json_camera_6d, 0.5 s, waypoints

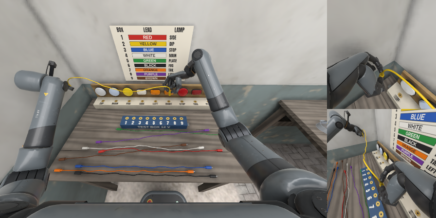R 33 -89 599, -32 92 25, -75 -40 52, 0, tips 15 35 107, 25 57 110, 6 45 63, -14 43 57. L -526 -122 622, 26 9 96, 94 21 -28, 0, tips 14 -34 107, 25 -57 109, 6 -45 63, -14 -43 56. Base. Head 0 49. Camera 631, 0 -66 -75
{"right": {"position": [0.033, -0.089, 0.599], "rotation": [-0.575, 0.024, -0.818, -0.755, -0.401, 0.519], "gripper": 0.000, "thumb": [0.015, 0.035, 0.107], "index": [0.025, 0.057, 0.110], "middle": [0.006, 0.045, 0.063], "ring": [-0.014, 0.043, 0.057]}, "left": {"position": [-0.526, -0.122, 0.622], "rotation": [0.227, -0.973, 0.032, 0.937, 0.210, -0.278], "gripper": 0.000, "thumb": [0.014, -0.034, 0.107], "index": [0.025, -0.057, 0.109], "middle": [0.006, -0.045, 0.063], "ring": [-0.014, -0.043, 0.056]}, "base": [0.000, 0.000, 0.000], "head": [0.000, 0.849]}

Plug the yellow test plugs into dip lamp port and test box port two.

{"right": {"position": [-0.084, -0.081, 0.644], "rotation": [-0.607, -0.097, -0.789, -0.666, -0.481, 0.571], "gripper": 0.000, "thumb": [0.022, 0.055, 0.095], "index": [0.024, 0.036, 0.093], "middle": [0.006, 0.045, 0.063], "ring": [-0.013, 0.042, 0.057]}, "left": {"position": [-0.503, -0.119, 0.670], "rotation": [0.127, -0.992, -0.008, 0.957, 0.125, -0.263], "gripper": 0.000, "thumb": [0.021, -0.051, 0.099], "index": [0.024, -0.042, 0.100], "middle": [0.006, -0.045, 0.062], "ring": [-0.014, -0.044, 0.055]}, "base": [0.000, 0.000, 0.000], "head": [0.002, 0.850]}
